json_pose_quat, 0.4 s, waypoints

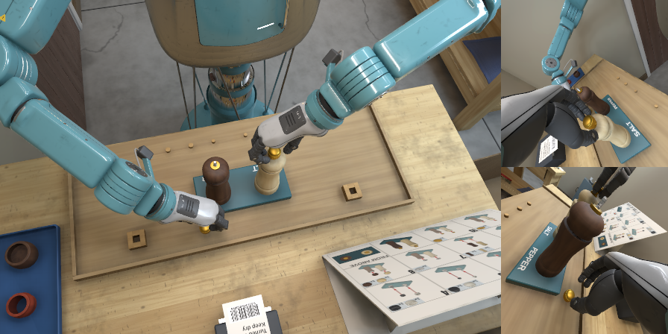R 513 -174 72, 0 0 -100, 37 93 0, 31, tips 15 24 125, 23 70 125, 6 70 125. L 452 -13 203, 1 1 -100, -5 100 1, 29, tips 15 -25 124, 24 -69 126, 6 -69 125. Base. Camera 735 -155 819, -39 13 -91, 24 97 4
{"right": {"position": [0.513, -0.174, 0.072], "rotation": [0.001, 0.189, 0.982, 0.001], "gripper": 0.031, "thumb": [0.015, 0.024, 0.125], "index": [0.023, 0.070, 0.125], "middle": [0.006, 0.070, 0.125]}, "left": {"position": [0.452, -0.013, 0.203], "rotation": [0.004, -0.027, 1.000, 0.006], "gripper": 0.029, "thumb": [0.015, -0.025, 0.124], "index": [0.024, -0.069, 0.126], "middle": [0.006, -0.069, 0.125]}, "base": [0.000, 0.000, 0.000]}

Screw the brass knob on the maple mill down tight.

{"right": {"middle": [0.006, 0.069, 0.125]}, "left": {"position": [0.450, -0.013, 0.203], "rotation": [-0.001, -0.294, 0.956, 0.000], "middle": [0.007, -0.068, 0.125]}}
